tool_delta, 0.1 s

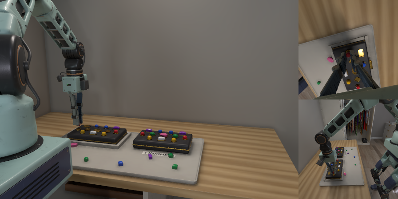R -295 329 1063, 0 100 0, 25 0 97, 14. Base. Camera 417, 0 23 97, 100 0 0

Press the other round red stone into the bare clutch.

R501500510500500500486
